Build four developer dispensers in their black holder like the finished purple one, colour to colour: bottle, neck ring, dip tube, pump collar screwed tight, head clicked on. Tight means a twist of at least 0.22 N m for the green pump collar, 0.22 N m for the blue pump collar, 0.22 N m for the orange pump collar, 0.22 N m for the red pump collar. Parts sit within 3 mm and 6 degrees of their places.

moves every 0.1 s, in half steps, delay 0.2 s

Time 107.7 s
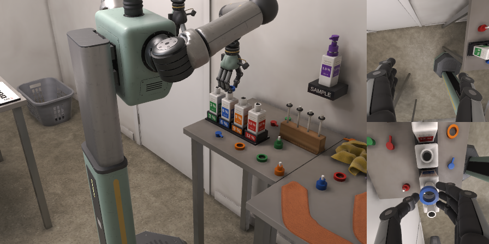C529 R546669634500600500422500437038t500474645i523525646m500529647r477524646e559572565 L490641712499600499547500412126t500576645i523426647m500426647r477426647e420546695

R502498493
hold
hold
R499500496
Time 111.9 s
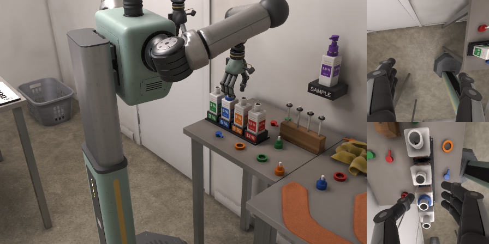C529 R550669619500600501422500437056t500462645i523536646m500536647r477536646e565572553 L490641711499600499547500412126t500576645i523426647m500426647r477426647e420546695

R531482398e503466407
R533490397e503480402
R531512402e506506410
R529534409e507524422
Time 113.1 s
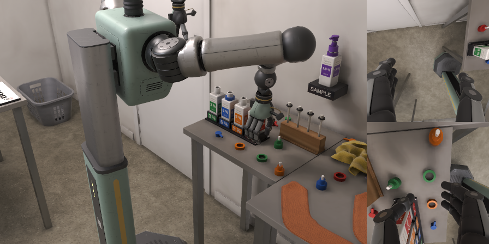C529 R568694567500600500422500437056t500462645i523536646m500536647r477536646e572583505 L490641711499600499547500412126t500576645i523426647m500426647r477426647e420546695

R503514490e499530485
Re500508500
hold
hold
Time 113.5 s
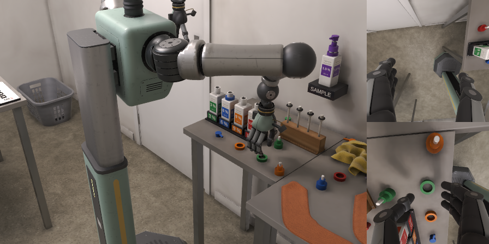C529 R569702563500600500422500437056t500462645i523536646m500536647r477536646e572592500 L490641711499600499547500412126t500576645i523426647m500426647r477426647e420546695

hold
hold
R499500498
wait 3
R497510499t500503500i500497500m500497500r500497500
R499522498t500506499
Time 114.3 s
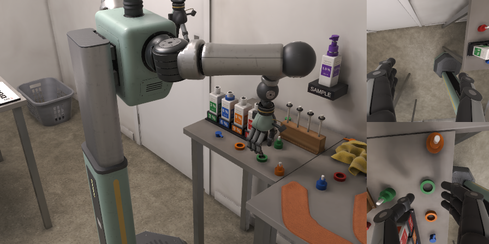C529 R569702563500600500422500437056t500462645i523536646m500536647r477536646e572592500 L490641711499600499547500412126t500576645i523426647m500426647r477426647e420546695

R499538498t500501500i500499500m500499500r500499500
R499546498t500503500i500497500m500497500r500497500
R499538498t500504500i500495500m500495500r500495500
R499524498
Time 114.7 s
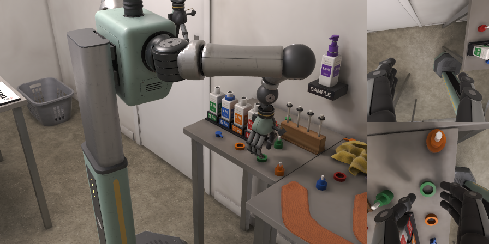C529 R569706563500600500422500437051t500465644i523534646m500534647r477534646e572595501 L490641711499600499547500412126t500576645i523426647m500426647r477426647e420546695

R497512499t500504500i500496500m500495500r500495500
R499502498t500504500i500496500m500495500r500495500
Rt500504500i500496500m500495500
Rt500501500i500500501m500499500r500499500
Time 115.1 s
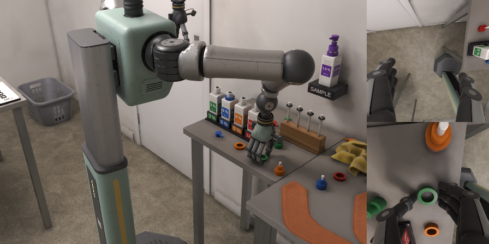C529 R569713563500600500423499437044t500469645i523529646m500530646r477529646e573598503 L490641711499600499547500412126t500576645i523426647m500426647r477426647e420546695

Rt500509498i500496499m500495499r500496499
R500500500t500517495i500492498m500491498r500491498
R500494500t500521493i500489497m500488497r500489497
R499484498t500517494i500492498r500492498
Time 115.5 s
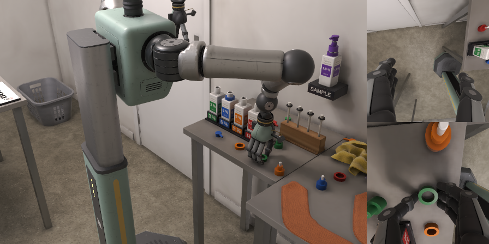C529 R569713563500600500423499437038t500472644i523527646m500527646r477525646e573599503 L490641711499600499547500412126t500576645i523426647m500426647r477426647e420546695

R499470498t500512496m500486497r500495499
R497460499t500507499i500499501m500488498r500499501
R497464499t500504500i500500501m500490499r500501501
R499476498t500502500i500502501m500491499r500502501
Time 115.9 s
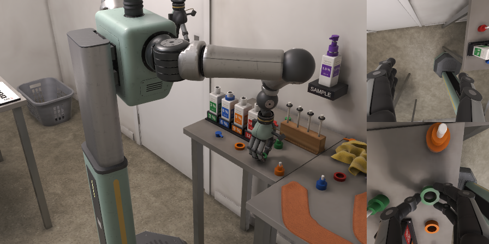C529 R569709563500600500422500437034t500478643i523519644m500530647r477518644e573597501 L490641711499600499547500412126t500576645i523426647m500426647r477426647e420546695

R499488498t500501500i500503501m500492499
Rt500499500r500503501
Rm500494498
Ri500502500
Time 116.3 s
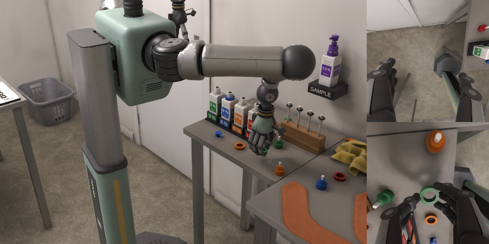C529 R569704563500600500422500437035t500476644i523520646m500529647r477519646e572594500 L490641711499600499547500412126t500576645i523426647m500426647r477426647e420546695

R497496499t500501500m500496499r500502500
R496488506t500501500
R491474516
R484452530e504470528
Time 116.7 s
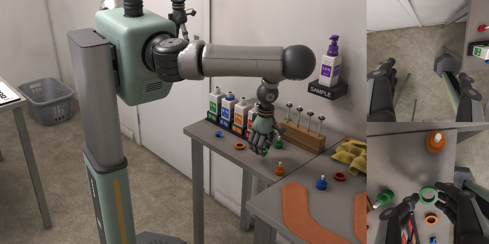C529 R569704563500600500422500437036t500474645i523523646m500527647r477522646e572594500 L490641711499600499547500412126t500576645i523426647m500426647r477426647e420546695

R480432542m500496499
R476418550t500503499
R473414553r500499500
R473414558e497446555
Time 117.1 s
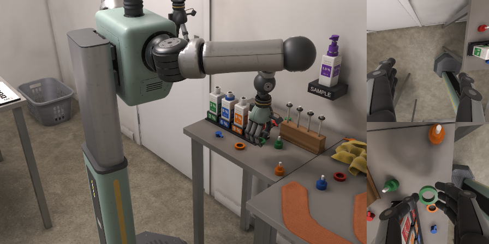C529 R567694570500600500422500437036t500473645i523523646m500527647r477523646e573588505 L490641711499600500547500412126t500576645i523426647m500426647r477426647e420546695

R472418560i500499500m500495499e490428564
R468428568e487434572
R466440578
R460456586m500496499
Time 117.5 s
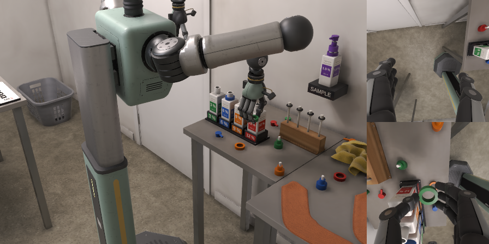C529 R561676583500600500422500437036t500473645i523523646m500527647r477522646e572576516 L490641711499600499547500412126t500576645i523426647m500426647r477426647e420546695

R460472590
R457486594i500501500
R457496594t500502500e475498602
R457502594r500501500e470500600
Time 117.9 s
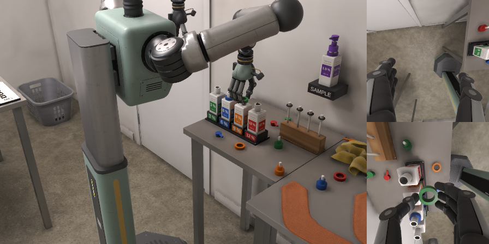C529 R553666602500600500422500437036t500473645i523523646m500527647r477522646e569569534 L490641711499600499547500412126t500576645i523426647m500426647r477426647e420546695

R458504596
R458506591
R459508593
R459510589
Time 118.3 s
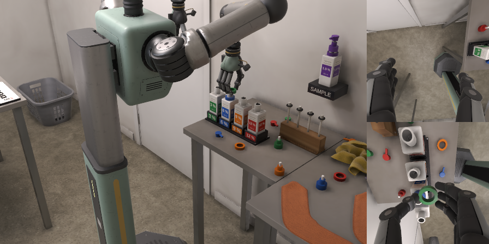C529 R544666623500600499422500437036t500473645i523523646m500527647r477522646e563569557 L490641712499600499547500412126t500576645i523426647m500426647r477426647e420546695

R464510578
R475506557
R484504532
R492500512
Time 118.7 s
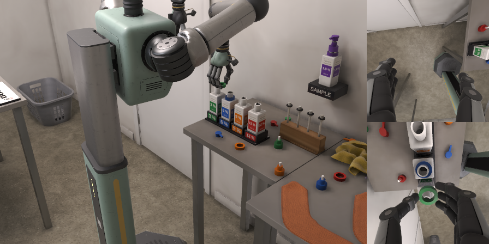C529 R535668643500600499422500437036t500473645i523523646m500527647r477523646e552573575 L490641712499600499547500412126t500576645i523426647m500426647r477426647e420546695

R496498501
R499498498
hold
hold
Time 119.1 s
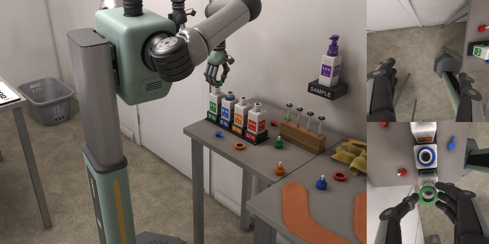C529 R533669648500600500422500437036t500473645i523523646m500527647r477523646e549574579 L490641711499600499547500412126t500576645i523426647m500426647r477426647e420546695

R497506497
R496512495
R498512494
R500512496
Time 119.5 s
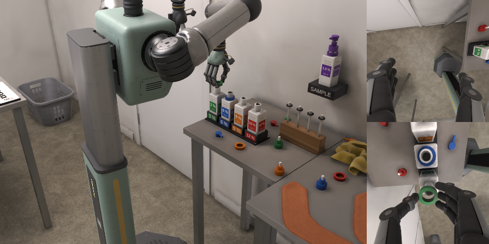C529 R533669649500600500422500437036t500473645i523523646m500527647r477523646e549574580 L490641712499600499547500412126t500576645i523426647m500426647r477426647e420546695

R500512496
R499510496
hold
hold
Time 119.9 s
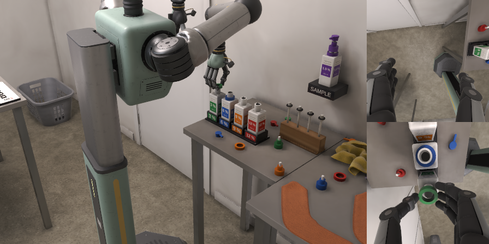C529 R533672648500600500422500437036t500473645i523523646m500527646r477523646e550576580 L490641711499600499547500412126t500576645i523426647m500426647r477426647e420546695

hold
hold
hold
hold
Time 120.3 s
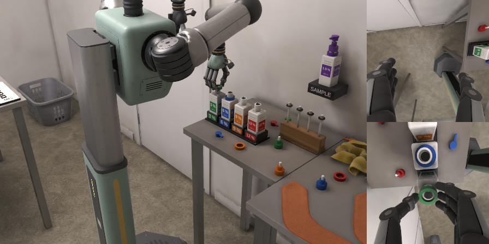C529 R533673648500600500422500437036t500473645i523523646m500527646r477523646e550576580 L490641712499600499547500412126t500576645i523426647m500426647r477426647e420546695

R500498496
hold
R499498496
hold
R499500496
R499510496
R499522496
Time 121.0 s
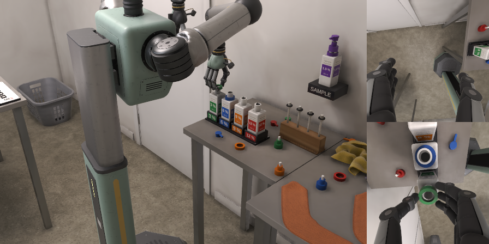C529 R533673648500600500422500437036t500473645i523523646m500527646r477523646e550576580 L490641712499600499547500412126t500576645i523426647m500426647r477426647e420546695

R499526498
R499522498m500498500
R499512496t500501500m500499500
Rt500499500m500501500
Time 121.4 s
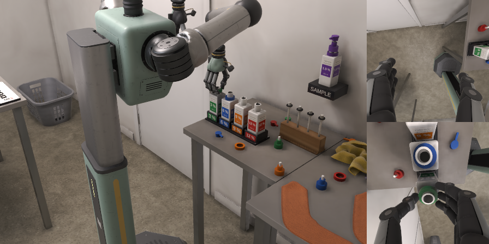C529 R533677648500600500422500437036t500473645i523523646m500527646r477523646e550579581 L490641712499600499547500412126t500576645i523426647m500426647r477426647e420546695

Ri500501500r500501500
Rt500498500i500502500m500501500r500502500
Rm500501500
Rt500497500i500504500m500503500r500504500
Rt500494500i500507500m500507500r500508500
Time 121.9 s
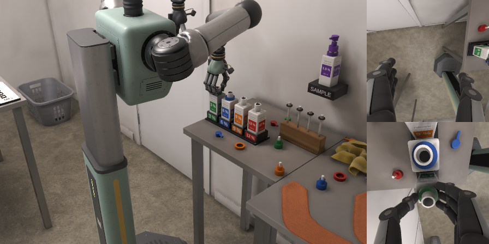C529 R533679648500600500422500437039t500472645i523525646m500528647r477524646e550580581 L490641711499600499547500412126t500576645i523426647m500426647r477426647e420546695

Rt500491500i500510500m500509500r500511500
Rm500506500
Rt500495500
hold
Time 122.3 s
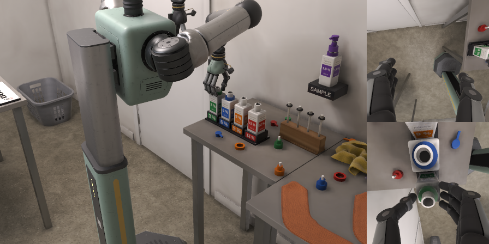C529 R533679648500600500422500437051t500466645i523532646m500535647r477532646e550580581 L490641712499600499547500412126t500576645i523426647m500426647r477426647e420546695

hold
hold
R499484496
R498468490
R496456463500494500500e511464474
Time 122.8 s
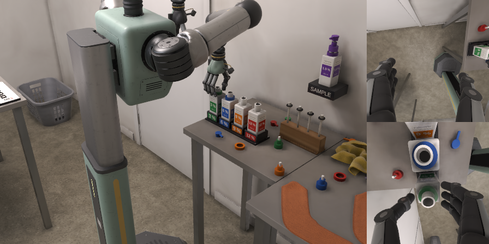C529 R533679648500600500422500437056t500463645i523535646m500536647r477535646e550580581 L490641712499600499547500412126t500576645i523426647m500426647r477426647e420546695

R494452434500486500500
R493460410500480500500
R492474396500478500500
R497488392500478500500
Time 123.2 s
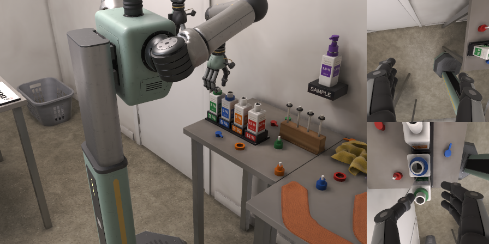C529 R532670639500600500427500432056t500463645i523535646m500536647r477535646e553573574 L490641712499600499547500412126t500576645i523426647m500426647r477426647e420546695

R504502393498476501500
R514524398498476501500
R525544409500480500500e534518431
R534562422500482500500e529528442
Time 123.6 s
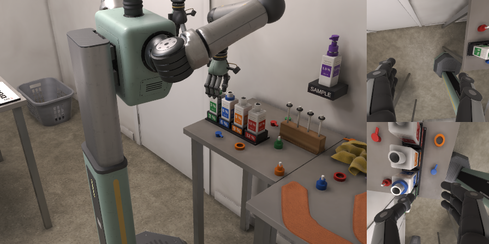C529 R532669615501600500440501420056t500463645i523535646m500536647r477535646e563569557 L490641711499600499547500412126t500576645i523426647m500426647r477426647e420546695

R541572433498482501500
R545576438498484501500
R543576440500486500500
R542574441502486499500
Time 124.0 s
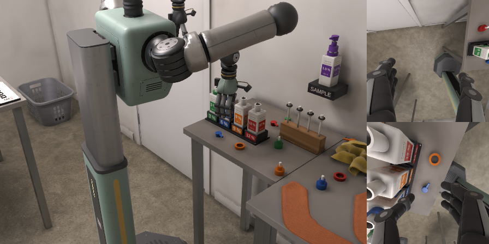C529 R540683599500600500453500412056t500463645i523535646m500536647r477535646e570575543 L490641711499600499547500412126t500576645i523426647m500426647r477426647e420546695

R537566445502486499500
R527548459500490500500
R516528475500494500500
R508514488
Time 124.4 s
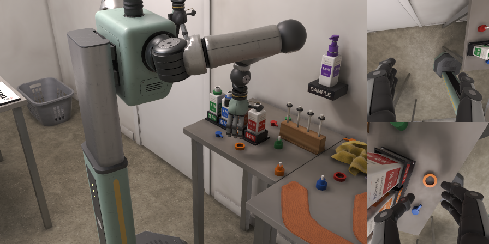C529 R549699587500600500462500408056t500463645i523535646m500536647r477535646e574585531 L490641711499600499547500412126t500576645i523426647m500426647r477426647e420546695

hold
hold
hold
hold
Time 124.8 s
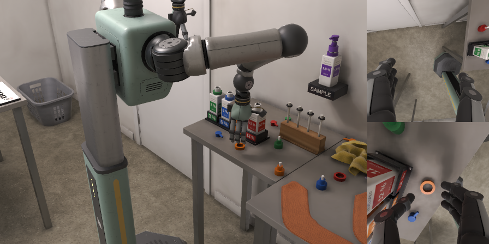C529 R551702585500600500464500407056t500463645i523535646m500536647r477535646e574588529 L490641712499600499547500412126t500576645i523426647m500426647r477426647e420546695

R499498496
R499504496t500503500i500498501m500497500r500498501
R499514498t500506499i500498500r500498500e499504513
R499528498t500502500i500499500m500499500r500499500e499514515
R499542498t500503500i500498500m500498500r500498500
R499544498t500508498i500495499m500495499r500495499
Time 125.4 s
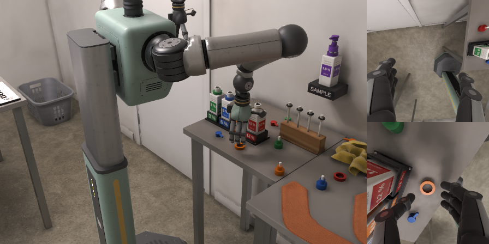C529 R551703585500600500464500407053t500464645i523534647m500535647r477534647e574588530 L490641711499600499547500412126t500576645i523426647m500426647r477426647e420546695

R499532498t500503500i500497500m500497500r500497500e501532504
R499518498t500505500i500495500m500495500r500495500e501526502
Rt500503501i500496501m500496501r500496501e500514500
Rt500504500i500496500m500495500r500495500
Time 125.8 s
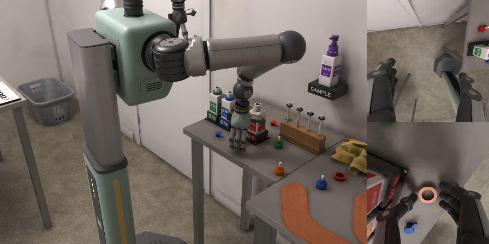C529 R551711585500600500464500407044t500470644i523531646m500531646r477531646e575594531 L490641712499600499547500412126t500576645i523426647m500426647r477426647e420546695

Rt500501500i500499500m500498500r500499500
Rt500508498i500497499m500496499r500497499
Rt500516495i500493498m500492498r500493498
R499496498t500521493i500490498m500488497r500490498
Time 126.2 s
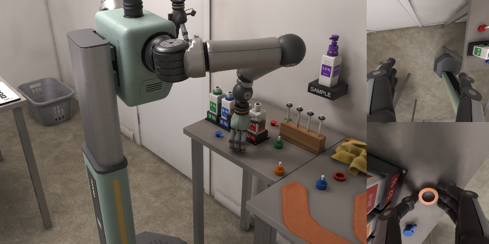C529 R551712585500600500464500407040t500472645i523527646m500529647r477527647e575596531 L490641711499600499547500412126t500576645i523426647m500426647r477426647e420547695

R499488496t500518494m500487497r500492498e502506493
R499476496t500514496i500494499m500482496r500494499e501500487
R499466496t500509498i500498500m500485497r500498500
R499464498t500505499i500501500m500488498r500500501
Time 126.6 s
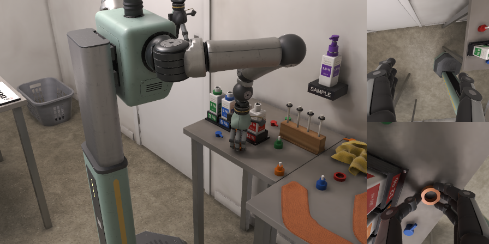C529 R551711585500600500464500407036t500479643i523520645m500532647r477520645e575596530 L490641712499600499547500412126t500576645i523426647m500426647r477426647e420546695

R499470498t500503500i500503501m500489499r500502501
R499482498t500502500i500504501m500490499r500503501
R499492498t500501500i500504501m500491499r500504501
Rt500500499
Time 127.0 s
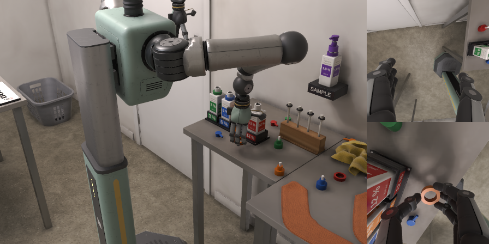C529 R551705585500600500464500407037t500478644i523520645m500532647r477520646e575593528 L490641711499600499547500412126t500576645i523426647m500426647r477426647e420546695

Rt500500499m500493498
Rt500501500
Rt500501500i500501501m500495499r500501500
Rt500504500m500494499
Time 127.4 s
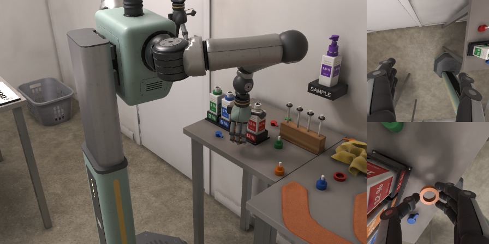C529 R551704585500600500464500407038t500474645i523523646m500530647r477523647e575592528 L490641711499600499547500412126t500576645i523426647m500426647r477426647e420546695

R499500498t500506499i500499500r500499500
hold
Rt500504499i500499500m500495499r500499500
Rt500503499i500501500r500501500
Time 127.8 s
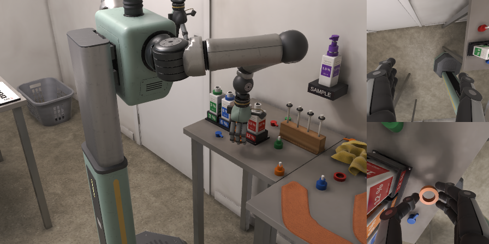C529 R551704585500600500464500407037t500474645i523524646m500529647r477523647e575592528 L490641711499600499547500412126t500576645i523426647m500426647r477426647e420546695

Rt500502499m500495499
R499496498
R500484500t500502500m500496499r500501500
R501466502
R500436504499502498500m500494499
R500410506t500504499m500495499
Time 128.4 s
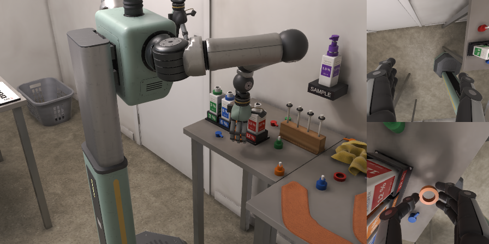C529 R551702586500600500464500407038t500473645i523524646m500529647r477524647e575591528 L490641711499600499547500412126t500576645i523426647m500426647r477426647e420546695

R500394506500504500500t500503499e489432487
R501390508m500496499e485428489
R503394518500506500500
R507406534498510501500t500502499e479434519
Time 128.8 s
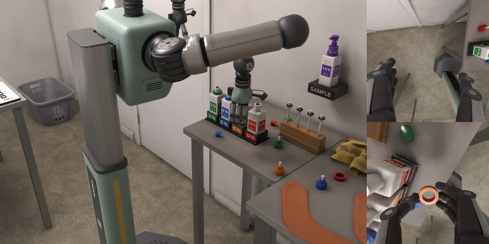C529 R551682588500600500462501408038t500473645i523524646m500529647r477524647e573580525 L490641711499600499547500412126t500576645i523426647m500426647r477426647e420546695

R514442563498520501500e477446556
R518482592500528500500t500503499m500495499e483480584
R520506602500532500500t500505499i500499500m500494499r500499500e488510592
R519516593500528500500t500508498i500498499r500498499e488520586
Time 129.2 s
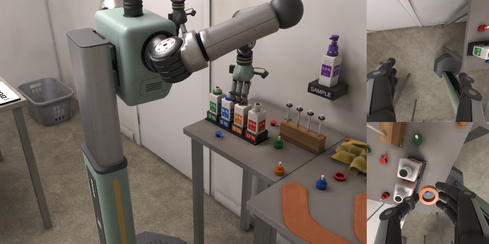C529 R554666599501600500451500413038t500473645i523524646m500529647r477524647e569566530 L490641711499600500547500412126t500576645i523426647m500426647r477426647e420546695

R514514563502520499500m500493498r500497499
R507508536502514499500t500506499m500493499
R503504514t500504499m500494499r500499500
R501500502502502499500t500503499i500501500r500501500
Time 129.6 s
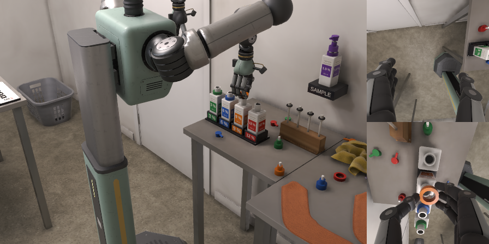C529 R558668617500600499436500424037t500475645i523523646m500529647r477522646e566569547 L490641712499600499547500412126t500576645i523426647m500426647r477426647e420546695

Rt500502500i500501501m500494499
Rm500495499r500502501
Rt500502500i500501501
hold
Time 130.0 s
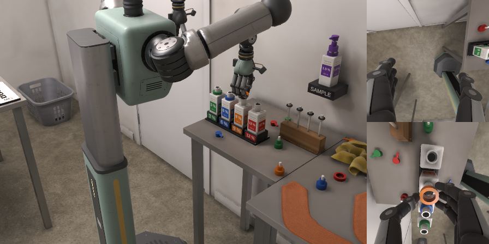C529 R558669618500600500434500425038t500474645i523523646m500529647r477523646e566570549 L490641711499600499547500412126t500576645i523426647m500426647r477426647e420546695

R499500498t500502499i500501500
R499504498
R499510498
R499514498t500502500r500501500
R499514498t500503500i500499500m500494499r500500499
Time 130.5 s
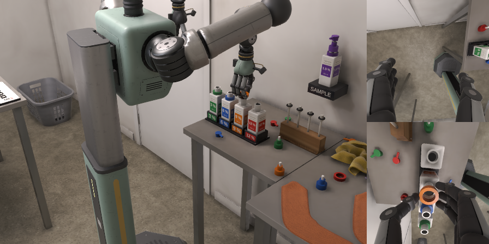C529 R558669618500600500434500425038t500474645i523524647m500529647r477524647e566570550 L490641711499600499547500412126t500576645i523426647m500426647r477426647e420546695

R499512498t500505499r500499500
R499510496
Rt500504499m500496499
Rt500502499
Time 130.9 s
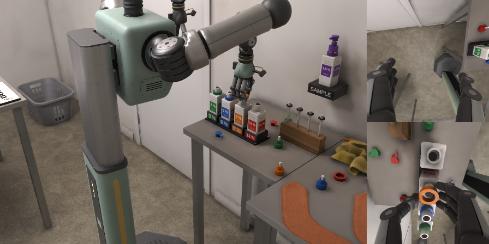C529 R558672619500600500434500425037t500474645i523524646m500528647r477524646e566572550 L490641712499600499547500412126t500576645i523426647m500426647r477426647e420546695

Ri500501500r500501500
hold
Rt500501500m500497500
R501490497
R501484497t500503500m500496500
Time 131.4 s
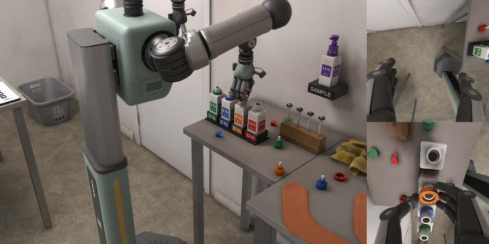C529 R558673618500600500434500425037t500474645i523524646m500528647r477524647e566572551 L490641712499600499547500412126t500576645i523426647m500426647r477426647e420546695

R499480496t500503499
R499480496m500496499
hold
Rt500502500
